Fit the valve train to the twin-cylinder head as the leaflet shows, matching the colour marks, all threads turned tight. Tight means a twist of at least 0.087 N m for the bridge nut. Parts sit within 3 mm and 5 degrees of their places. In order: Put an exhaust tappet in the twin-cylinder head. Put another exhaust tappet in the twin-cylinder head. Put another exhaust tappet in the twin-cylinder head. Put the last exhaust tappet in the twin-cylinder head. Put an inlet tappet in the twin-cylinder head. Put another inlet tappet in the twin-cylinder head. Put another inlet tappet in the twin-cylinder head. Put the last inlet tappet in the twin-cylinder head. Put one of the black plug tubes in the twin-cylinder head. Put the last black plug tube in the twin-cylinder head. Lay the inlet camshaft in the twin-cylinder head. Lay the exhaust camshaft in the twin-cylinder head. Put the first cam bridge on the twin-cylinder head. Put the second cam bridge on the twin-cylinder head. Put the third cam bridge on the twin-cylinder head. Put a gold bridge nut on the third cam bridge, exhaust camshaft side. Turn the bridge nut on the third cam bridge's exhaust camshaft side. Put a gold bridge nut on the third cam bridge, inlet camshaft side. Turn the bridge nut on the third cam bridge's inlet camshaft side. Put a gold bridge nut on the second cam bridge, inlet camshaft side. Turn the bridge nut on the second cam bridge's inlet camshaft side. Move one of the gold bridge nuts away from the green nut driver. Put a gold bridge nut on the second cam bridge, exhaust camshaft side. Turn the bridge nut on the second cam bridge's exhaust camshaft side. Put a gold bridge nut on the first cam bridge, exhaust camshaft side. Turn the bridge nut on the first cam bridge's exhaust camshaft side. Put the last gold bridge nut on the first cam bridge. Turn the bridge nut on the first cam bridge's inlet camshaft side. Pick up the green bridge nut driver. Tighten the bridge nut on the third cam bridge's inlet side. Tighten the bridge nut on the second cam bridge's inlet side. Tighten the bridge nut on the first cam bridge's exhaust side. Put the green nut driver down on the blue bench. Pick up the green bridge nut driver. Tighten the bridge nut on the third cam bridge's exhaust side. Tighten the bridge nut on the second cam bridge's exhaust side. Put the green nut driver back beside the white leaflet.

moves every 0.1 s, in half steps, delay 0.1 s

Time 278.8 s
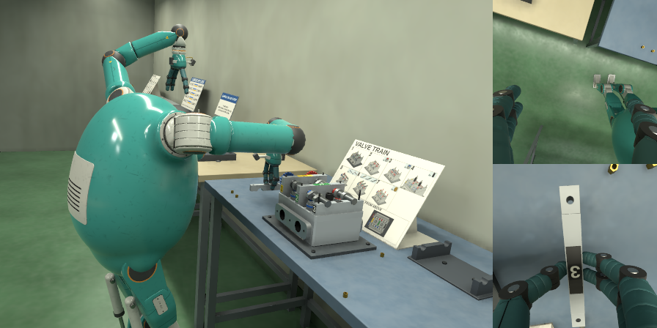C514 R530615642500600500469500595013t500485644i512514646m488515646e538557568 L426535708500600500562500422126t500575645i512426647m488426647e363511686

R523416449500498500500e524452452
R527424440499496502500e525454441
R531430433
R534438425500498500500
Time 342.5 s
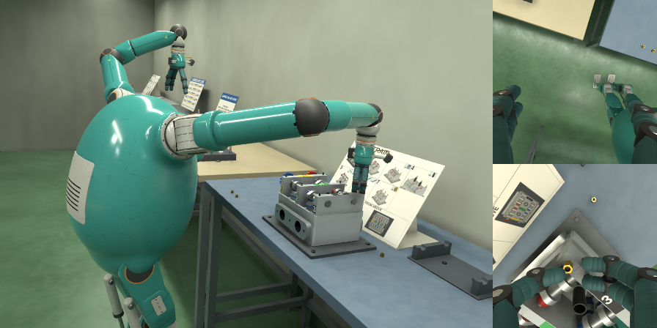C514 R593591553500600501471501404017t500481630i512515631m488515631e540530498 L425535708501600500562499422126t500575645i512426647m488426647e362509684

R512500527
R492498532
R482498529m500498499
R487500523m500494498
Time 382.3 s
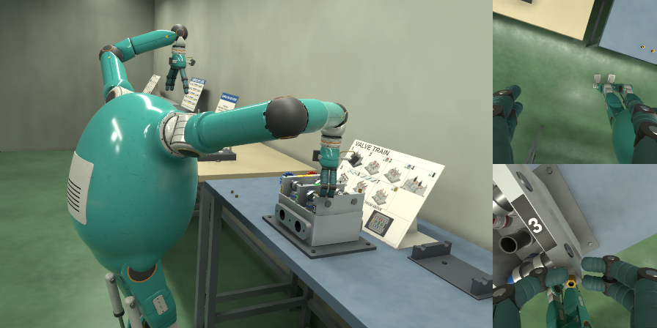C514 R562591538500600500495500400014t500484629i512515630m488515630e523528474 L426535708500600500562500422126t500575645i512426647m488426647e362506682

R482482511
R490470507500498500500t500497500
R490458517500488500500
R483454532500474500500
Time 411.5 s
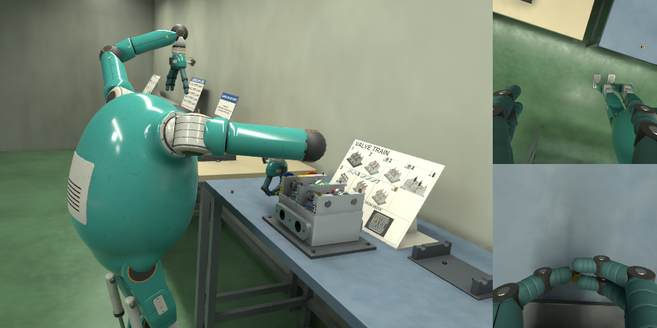C514 R532620622503597523580484558002t500489629i512506629m488509631e548554537 L426535708500600500562500422126t500575645i512426647m488426647e362506682

R476500524527514503500
R476502524527514503500
R476504524526514505500
R477506522526516505500
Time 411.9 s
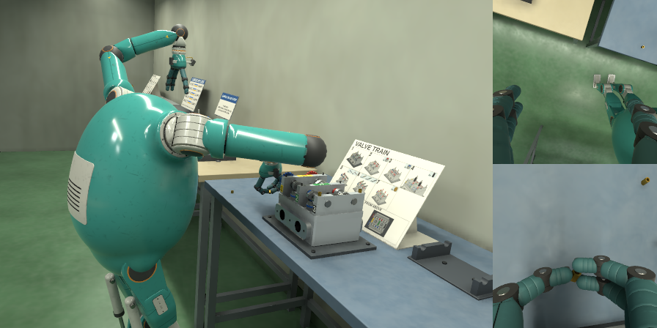C514 R527620628504591541587477544002t500489629i512506629m488509631e548557533 L426535707500600500562500422126t500575645i512426647m488426647e362506682

R477508521526516505500
R478508519526514505500
R481510518524514504500
R483514514525514503500
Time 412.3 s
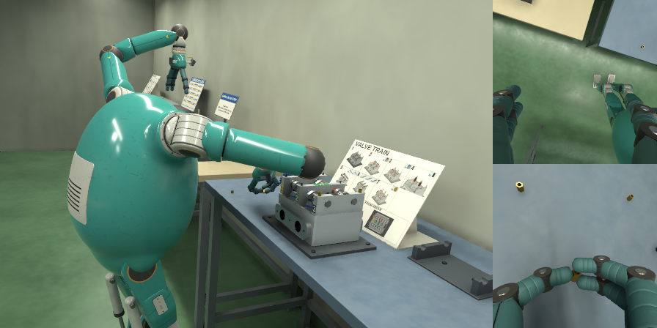C514 R522621633506582557592474529002t500489629i512505629m488509631e547565530 L426535707500600500562500422126t500575645i512426647m488426647e362506682

R483516514527516503500
R485516513526516505500
R489516510526514505500
R490518508527514503500
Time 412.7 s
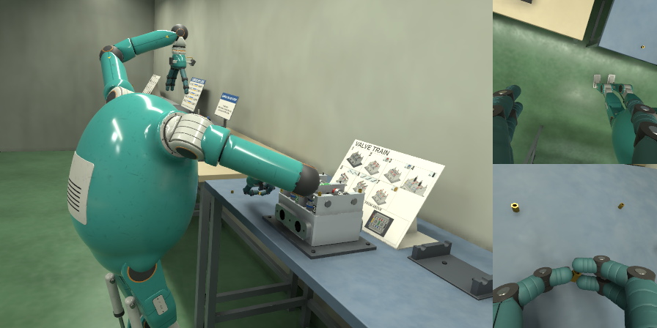C514 R519624636510569571596473512002t500489629i512505629m488509631e544577527 L426535707500600500562500422126t500575645i512426647m488426647e362506683

R490520507525514503500
R493520506524514504500
R494520504521512503500
R494522504513508501500
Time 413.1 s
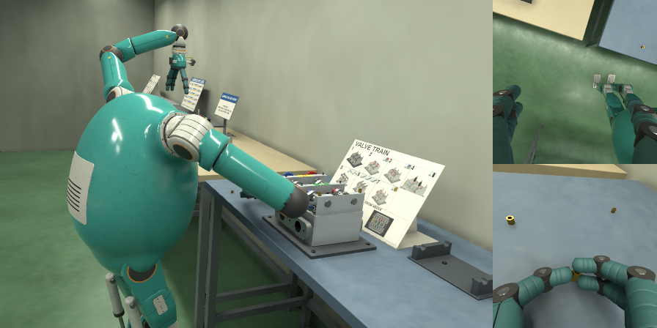C514 R517628638516556582597476497002t500489629i512505629m488509631e538592522 L426535707500600500562500422126t500575645i512426647m488426647e362506683

R497520503506504501500e485522495
hold
hold
hold
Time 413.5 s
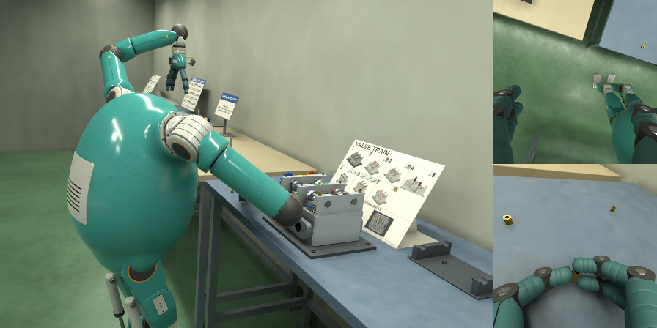C514 R516630639518552583597477493002t500489629i512505629m488509631e534598520 L426535707500600500562500422126t500575645i512426647m488426647e362506682

hold
R500502500
R500504500
R500506500
R500500500
hold
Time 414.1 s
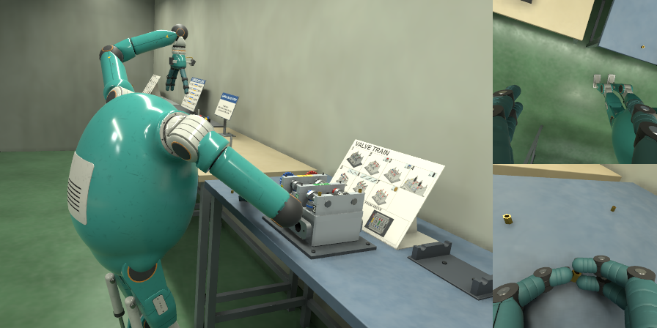C514 R516631639518552584597476493002t500489629i512505629m488509631e534598520 L426535707500600500562500422126t500575645i512426647m488426647e362506682

hold
hold
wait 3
Rt500501500m500499500
Rt500499500i500501500m500501500
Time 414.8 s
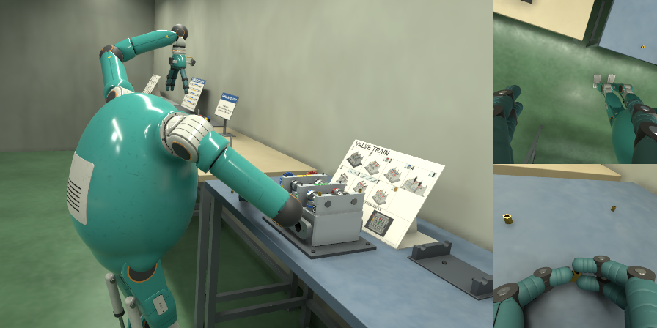C514 R516631639518552583597477493002t500489629i512505629m488509631e534598520 L426535707500600500562500422126t500575645i512426647m488426647e362506682

Rt500498500i500503500m500502500
Rt500496500i500504500m500504500
Rt500495500i500505500m500505500
Ri500508501m500506500
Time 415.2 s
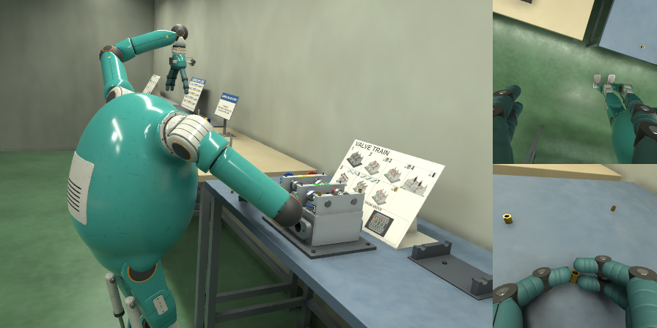C514 R516631639518552583597477493006t500487630i512508629m488511631e534598520 L426535707500600500562500422126t500575645i512426647m488426647e362506682

Rt500497500i500507501
hold
hold
hold
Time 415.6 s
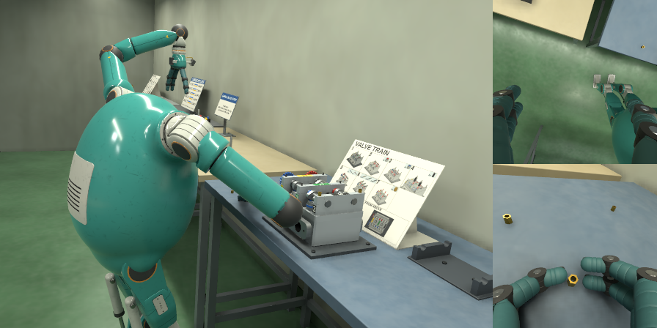C514 R516631639518552583597477493016t500482630i512515630m488516631e534598520 L426535707500600500562500422126t500575645i512426647m488426647e362506682

Ri500501500
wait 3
R500494500t500499500i500502500m500502499
R500488500
R500482500
R500480500
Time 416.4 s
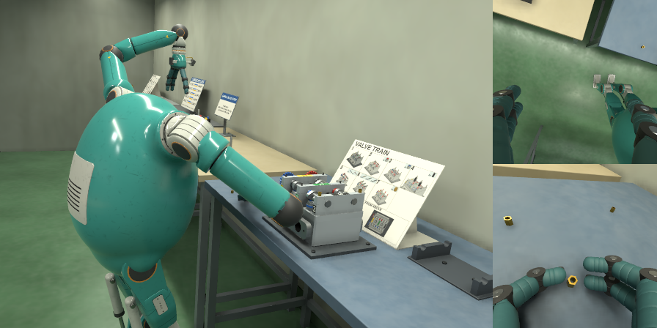C514 R516629639518552583597476493019t500482630i512517630m488518631e534597520 L426535707500600500562500422126t500575645i512426647m488426647e362506682

R500484500493494492500
R501488498481486483500
R498492499470476473500
R496496498464468468500e539416549
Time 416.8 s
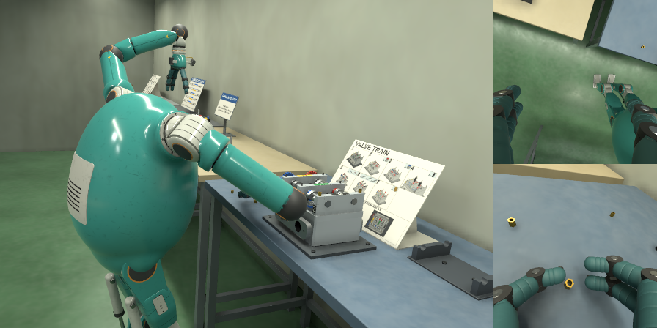C514 R516626638518556581595470500020t500481630i512518630m488518630e538592523 L426535707500600500562500422126t500575645i512426647m488426647e362506682

R499498497458464466500
R499498497457458465500
R496498498457454469500
R496496498456452471500
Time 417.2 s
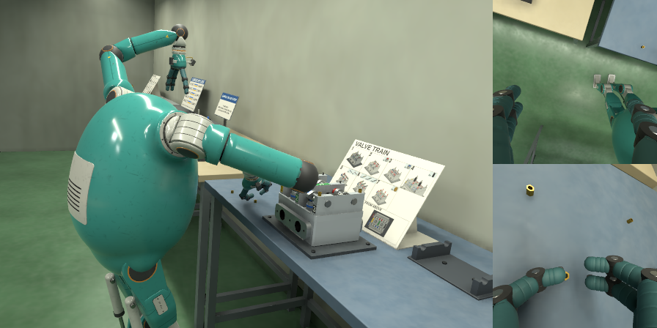C514 R516626637514574566580452536020t500481630i512518630m488518630e545574534 L426535708500600500562500422126t500575645i512426647m488426647e362506682

R496498498458450477500e504420559
R496498498457446478500
R496498498460444482500
R495498498460442486500
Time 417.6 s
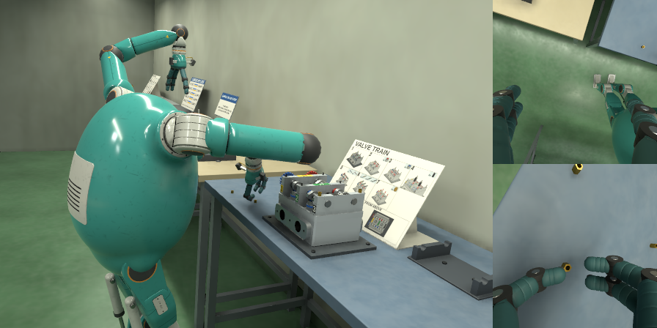C514 R515626636510589544547457577020t500481630i512518630m488518630e546557547 L426535708500600500562500422126t500575645i512426647m488426647e362506682

R496500498461442489500
R497498501462442492500
R499500502464440497500
R499498502469444501500
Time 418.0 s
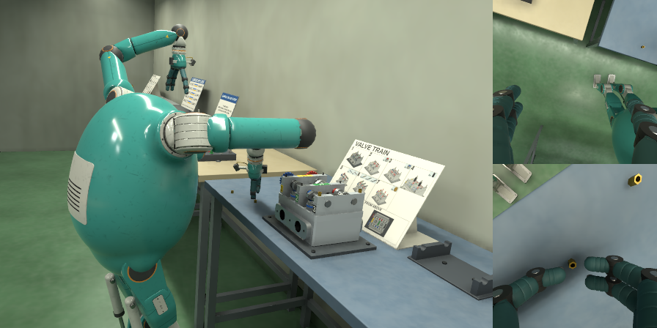C514 R514626636504598520504480598020t500481630i512518630m488518630e543549558 L426535707500600500562500422126t500575645i512426647m488426647e362506682

R499500502475456502500
R499498502482468501500
R499500502491482500500
hold
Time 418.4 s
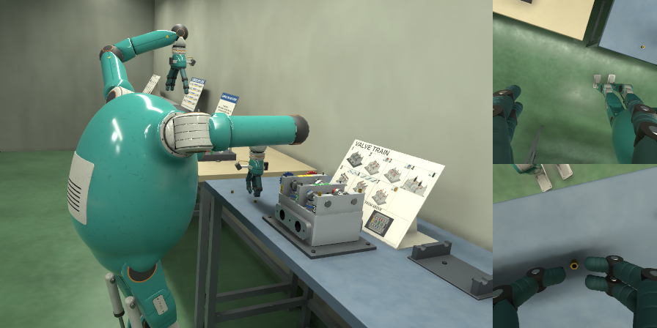C514 R514626635500600501471499596020t500481630i512518630m488518630e539548566 L426535708500600500562500422126t500575645i512426647m488426647e362506682

hold
hold
hold
R503516499
R503530499
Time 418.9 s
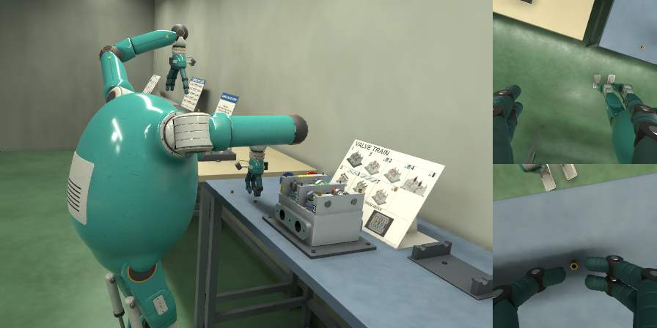C514 R514626636500600501469499595020t500481630i512518630m488518630e539548567 L426535707500600500562500422126t500575645i512426647m488426647e362506682

R501532498498500499500e497512507
R500526500e495508506
R500514500500502500500e498506504
hold
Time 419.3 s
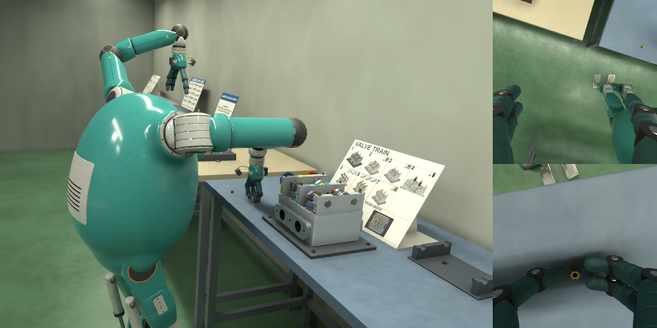C514 R514633635500600500469500595020t500481630i512518630m488518630e538551568 L426535708500600500562500422126t500575645i512426647m488426647e362506682

R501502498
hold
hold
R500504500
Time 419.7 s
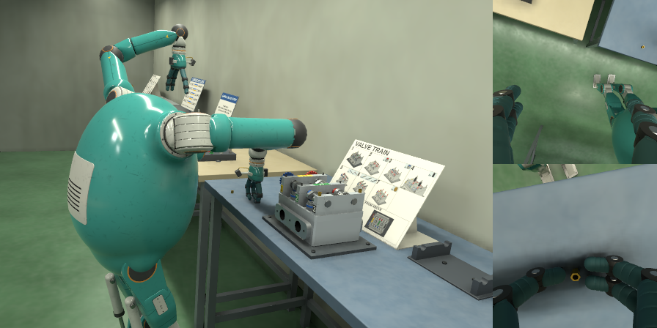C514 R514633635500600500469500595020t500481630i512518630m488518630e538552567 L426535707500600500562500422126t500575645i512426647m488426647e362506682

R500506500
R500508500
R500508500
R500508500
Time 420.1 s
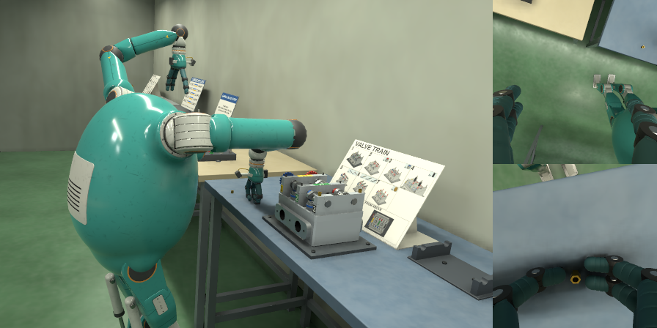C514 R514635635500600500469500595020t500481630i512518630m488518630e538552568 L426535707500600500562500422126t500575645i512426647m488426647e362506682

R500500500
hold
hold
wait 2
Rt500499500
